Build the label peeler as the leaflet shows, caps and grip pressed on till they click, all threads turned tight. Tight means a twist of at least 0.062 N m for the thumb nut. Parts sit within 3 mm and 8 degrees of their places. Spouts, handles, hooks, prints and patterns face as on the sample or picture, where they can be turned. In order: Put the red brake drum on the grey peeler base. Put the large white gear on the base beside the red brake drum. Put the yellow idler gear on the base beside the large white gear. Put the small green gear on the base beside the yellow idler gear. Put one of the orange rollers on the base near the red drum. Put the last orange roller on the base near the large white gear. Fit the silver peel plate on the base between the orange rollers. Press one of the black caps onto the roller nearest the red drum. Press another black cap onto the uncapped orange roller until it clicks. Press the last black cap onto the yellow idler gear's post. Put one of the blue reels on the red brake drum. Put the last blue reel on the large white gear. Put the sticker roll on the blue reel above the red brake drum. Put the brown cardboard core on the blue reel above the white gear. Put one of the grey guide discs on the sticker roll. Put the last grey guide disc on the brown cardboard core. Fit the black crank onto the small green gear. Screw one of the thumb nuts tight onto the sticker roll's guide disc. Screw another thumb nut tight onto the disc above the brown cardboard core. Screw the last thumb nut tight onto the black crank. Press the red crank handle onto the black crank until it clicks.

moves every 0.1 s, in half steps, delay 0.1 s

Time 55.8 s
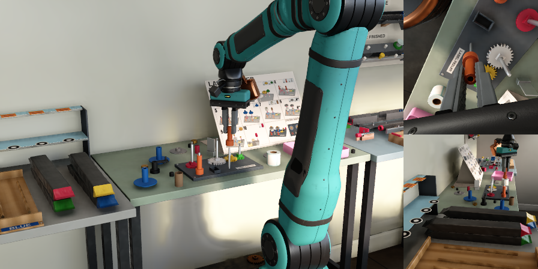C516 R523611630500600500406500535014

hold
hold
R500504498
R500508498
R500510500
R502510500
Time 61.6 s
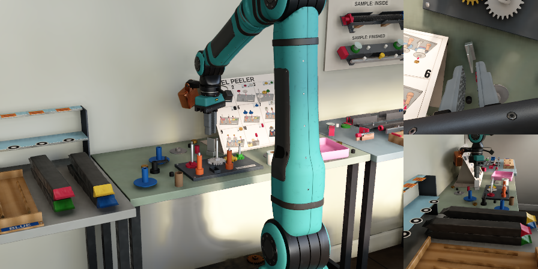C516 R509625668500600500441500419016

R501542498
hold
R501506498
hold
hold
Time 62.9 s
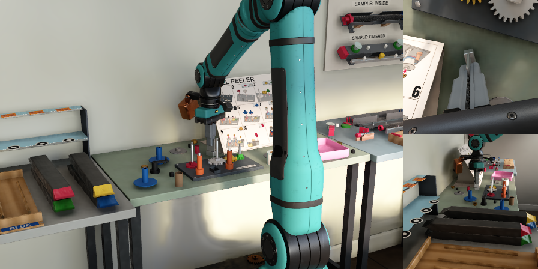C516 R509633668500600500441500419002

R482468470502508500500
R463462437500518500500
R452462403500528502500
R458468377500538502500
R481472360500544502500
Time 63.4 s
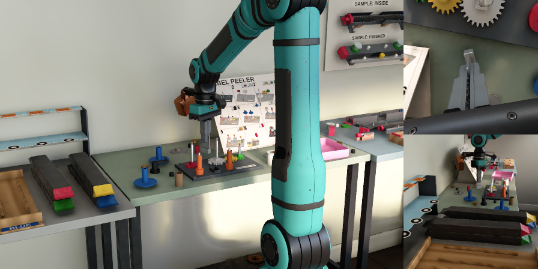C516 R503626656501600500432501427002

R512480354498546500500
R540488366498542500500
R559498386498536500500
R557508417500526500500
R541518450500516500500
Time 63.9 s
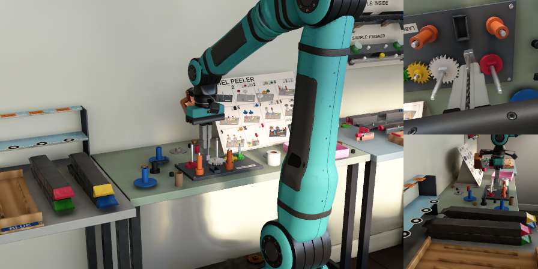C516 R508624628500600500413500451002

R521518476500508500500
hold
hold
R501498498
hold
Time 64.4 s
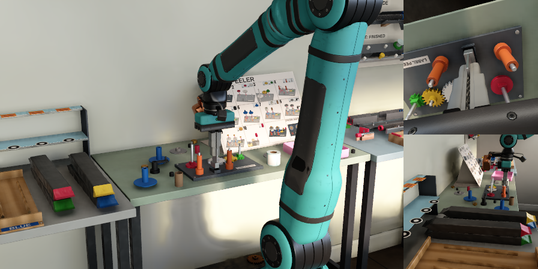C516 R512627623500600500410500456002

hold
R500502500
R500508500
R500512500
R500512498
R500510498
R500510498
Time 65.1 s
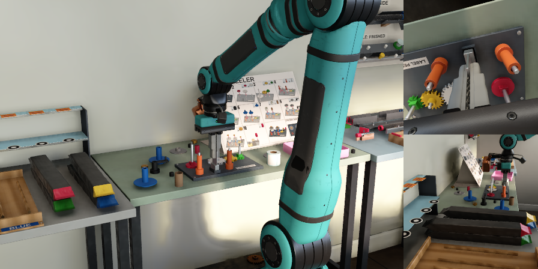C516 R512629624500600500410500456002

hold
hold
hold
R502498500500500500525
hold
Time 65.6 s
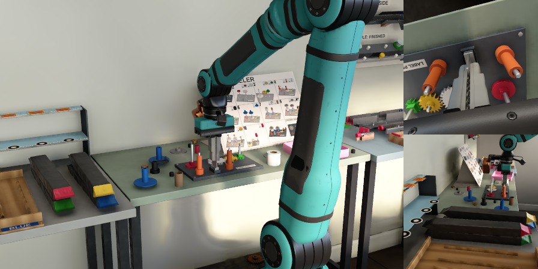C516 R512630624500600500410500456010

hold
hold
R500496498
R500484498
R498466499
R491434498
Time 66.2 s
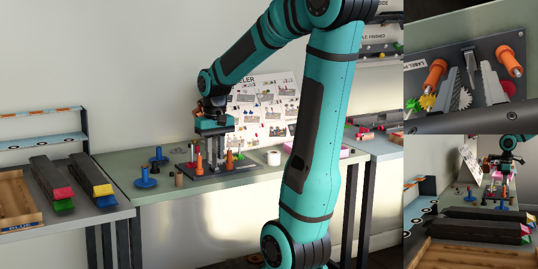C516 R512629624500600500410500456027

R478414495500502500500
R442428492500506500500
R404464488500510500500
R377514486500514500500
R374548485500514500500
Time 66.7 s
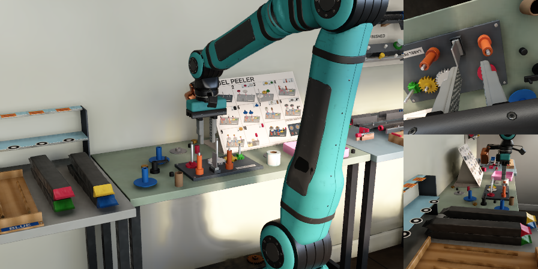C516 R500616622500600501409500460027

R391568485500512500500
R412570488498508500500
R444558492499506502500
R470542495
R491522496500502502500
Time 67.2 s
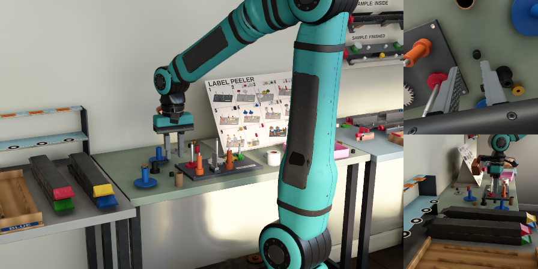C516 R480630620501600500406501466027

hold
hold
hold
R502508500
R502520500
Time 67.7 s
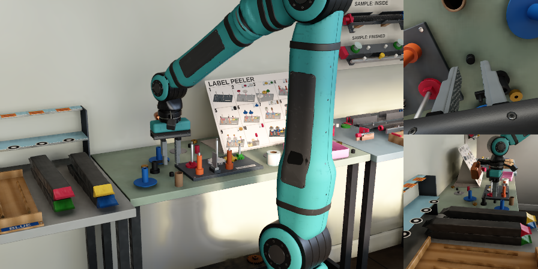C516 R479632620500600500406500467027

R501536498
R501544498
R501540498
R502528500
R502512500
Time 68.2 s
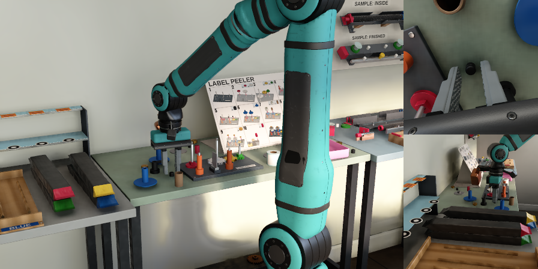C516 R479640620500600500406500467027

R502504500
hold
hold
hold
R501498498500500500473
hold
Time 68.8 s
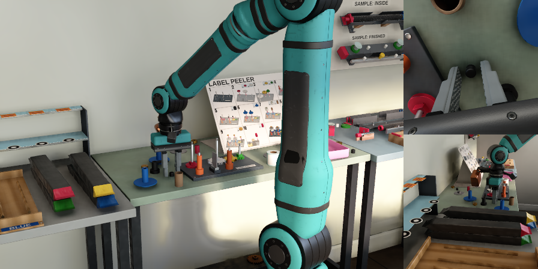C516 R479641620500600500406500467025

hold
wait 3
R502490500
R502478500
R508454500
R518428497500498500500
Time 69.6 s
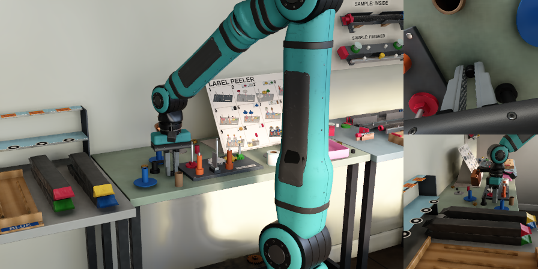C516 R479640620500600500406500467012

R540408496500496500500
R571402494500492500500
R589414494500490500500
R595436492500488500500
R577468493500490498500
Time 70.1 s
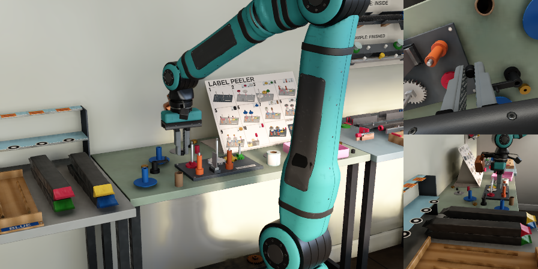C516 R492621619500600500407500462012

R550496495
R524510498
R508512498
hold
R500500498
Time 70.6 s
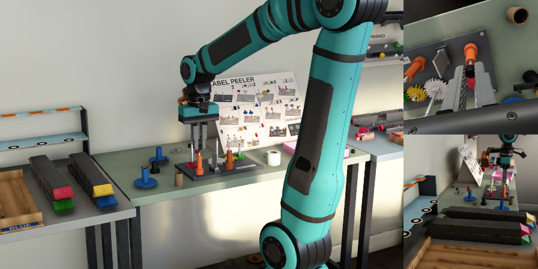C516 R500620619501600500409500459012

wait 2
R502500500
R502504500
R502508500
R500510498
R500510498
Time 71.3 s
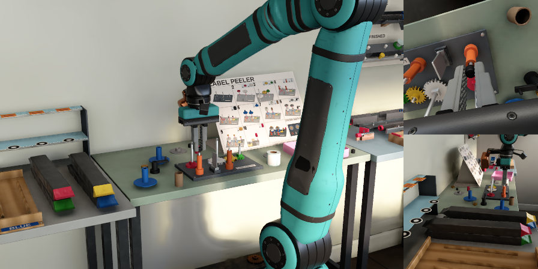C516 R500622619501600500409500459012

R500510498
R502510500
R502510500
R502512500
R500512500
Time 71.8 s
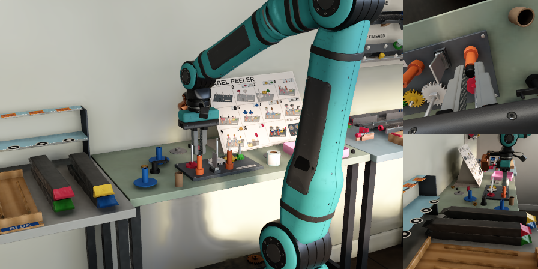C516 R500624619500600500409500459012

R500514500
R500518500
R502522500
R502526500
R500498500
hold
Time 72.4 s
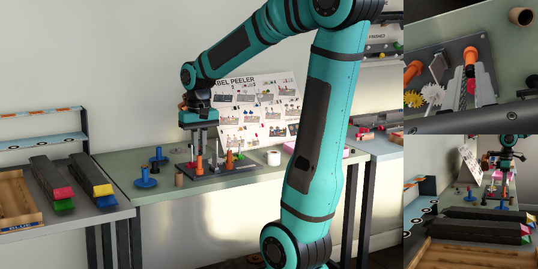C516 R500624619500600500409500459013

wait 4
R501498498500500500500
hold
hold
hold
R501498498500500500514
hold
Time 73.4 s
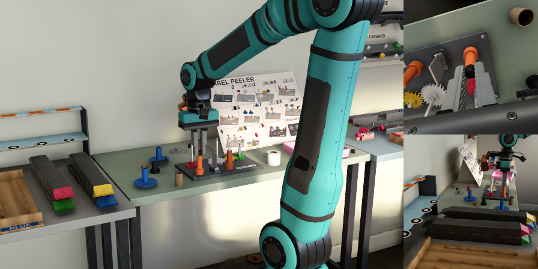C516 R500624619500600499409500459012

hold
R500498500
hold
hold
hold
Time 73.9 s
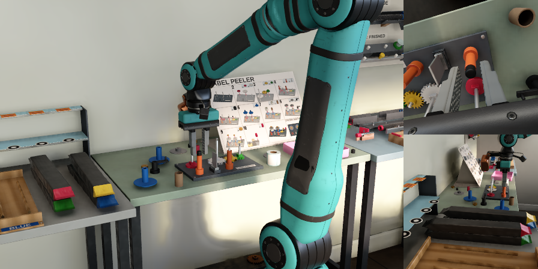C516 R500624619500600499409500459026

R501484498502500500500
R502468500
R518440506
R539418515
R576424530
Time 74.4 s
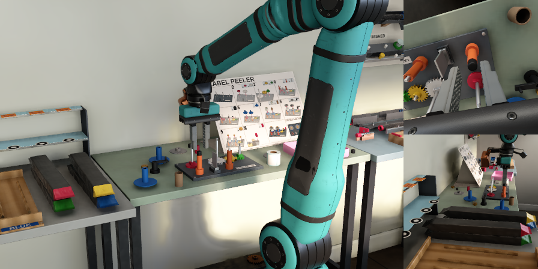C516 R502618619501600500409501459026

R610450544
R634486554500500500500
R643508558
R647520557
R647524557
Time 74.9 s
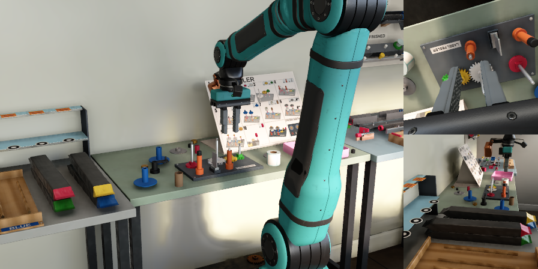C516 R530611631499600500409499459026

R647526557
R645526558
R645526558
R645526558
R647526557
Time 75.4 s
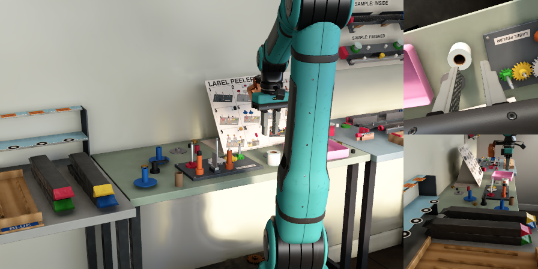C516 R558616643499600500409499459026

R647524557
R645524558
R645526558
R645526558
R645526558
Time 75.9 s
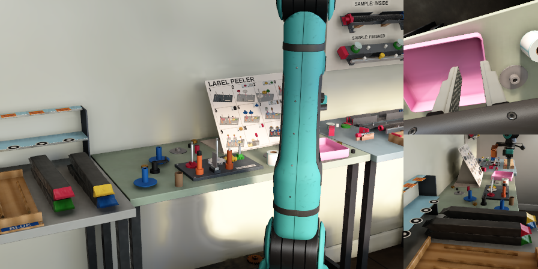C516 R593622657499600500409499459026

R645526558
R643526558
R634526554
R617524546
R587522533
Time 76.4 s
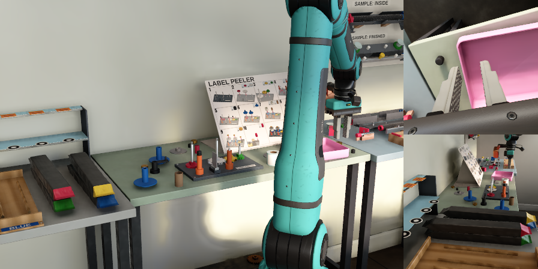C516 R623628669499600500409499459026

R555520521
R528514511
hold
hold
hold
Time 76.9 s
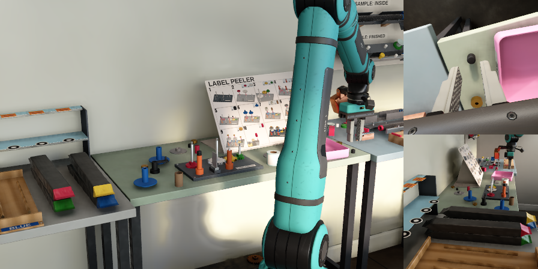C516 R630631672500600500409500459026

hold
hold
R498498499
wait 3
R497508497
R497520497
R497536497
R498544499
